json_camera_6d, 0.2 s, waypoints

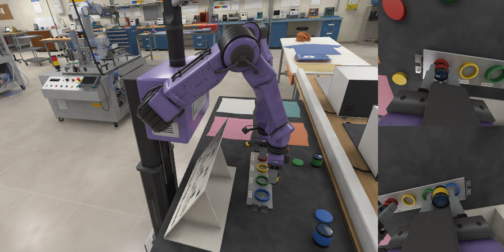R 320 192 848, 7 86 50, -32 49 -81, 38. L 351 134 1053, 8 87 50, -32 49 -81, 31. Base. Camera 1502, -7 -86 -50
{"right": {"position": [0.320, 0.192, 0.848], "rotation": [0.944, 0.106, -0.311, -0.322, 0.491, -0.810], "gripper": 0.038}, "left": {"position": [0.351, 0.134, 1.053], "rotation": [0.944, 0.097, -0.315, -0.320, 0.492, -0.810], "gripper": 0.031}, "base": [0.000, 0.000, 0.000]}

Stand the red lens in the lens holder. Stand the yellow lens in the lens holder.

{"right": {"position": [0.320, 0.191, 0.848], "rotation": [0.944, 0.106, -0.312, -0.323, 0.491, -0.809], "gripper": 0.033}, "left": {"position": [0.351, 0.136, 1.054], "rotation": [0.944, 0.098, -0.314, -0.320, 0.491, -0.810], "gripper": 0.025}, "base": [0.000, 0.000, 0.000]}
